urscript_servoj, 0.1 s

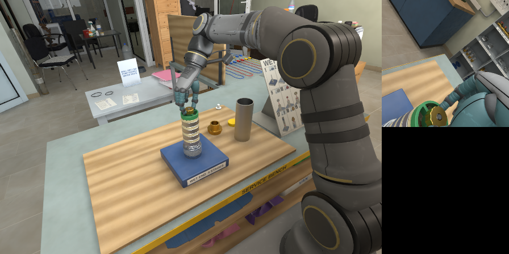R joints 13 23 12 72 30 97 -107, 461 68 998, 0 0 -100, -28 96 0, 14, tips 13 21 104, 13 57 105, 5 36 62. Torso joints 429. Base. Camera 7 295 1273, 74 -37 -56, -49 -87 -7
servoj([0.2205, 0.4025, 0.2138, 1.2581, 0.5298, 1.6872, -1.8601])
rq_move(212)
set_thumb([0.013, 0.021, 0.104])
set_index([0.013, 0.057, 0.105])
set_middle([0.005, 0.036, 0.062])
set_torso([0.429])
set_base([0.000, 0.000, 0.0000])

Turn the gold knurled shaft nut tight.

servoj([0.2327, 0.1673, 0.1541, 1.5666, 0.6257, 1.3385, -1.5230])
rq_move(255)
set_thumb([0.014, 0.037, 0.100])
set_index([0.016, 0.041, 0.100])
set_middle([0.005, 0.036, 0.059])
set_base([0.000, 0.000, -0.0001])
